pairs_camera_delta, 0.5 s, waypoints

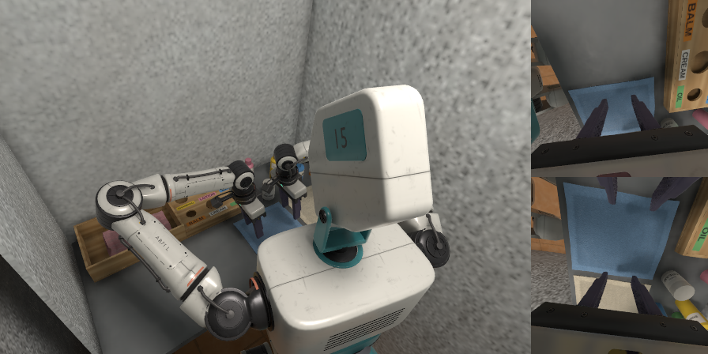R 89 113 1066, 12 66 74, -56 -57 60, 55. L -37 165 999, 12 66 74, -56 -57 60, 55. Base. Camera 1666, 4 -75 -66

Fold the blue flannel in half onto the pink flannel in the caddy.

R: position x=+5 y=+51 z=+36 rotation rx=-0.1 ry=-0.5 rz=-0.9 | L: position x=+8 y=+52 z=+34 rotation rx=+0.0 ry=-0.2 rz=-1.4 | base forward=+0 left=+0 turn_left=+0.0
